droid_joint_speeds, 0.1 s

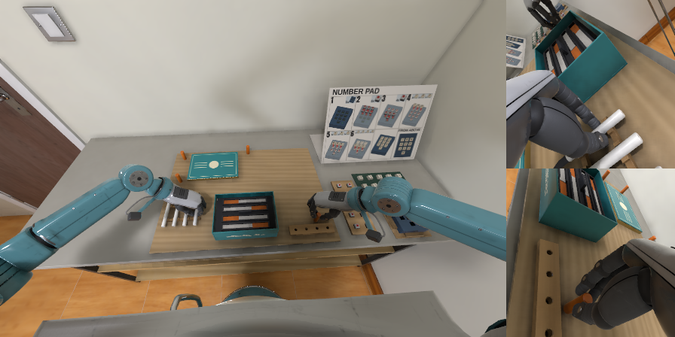R joints 21 67 -46 122 61 -43 -10, 357 -231 852, 0 0 -100, 58 82 0, 9, tips 15 33 125, 24 57 126, 6 58 125. L joints 36 45 -49 99 82 -66 -57, 398 174 831, 0 0 -100, 0 100 0, 1, tips 15 -35 125, 16 -58 126, 6 -43 74. Torso joints 342. Base. Camera 132 -5 1392, 62 -4 -78, -6 -100 0

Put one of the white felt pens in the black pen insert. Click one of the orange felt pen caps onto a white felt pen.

[0.00, 0.00, 0.00, 0.00, 0.00, 0.00, 0.00, 1.00, -0.001, 0.022, 0.002, 0.002, 0.013, -0.007, 0.000, 0.030, 0.001, 0.00, 0.00, 0.00, 0.00, 0.00, 0.00, 0.00, 1.00, 0.001, -0.031, -0.012, 0.009, 0.030, -0.013, 0.000, 0.000, 0.000, 0.000, 0.000, 0.000, 0.00]
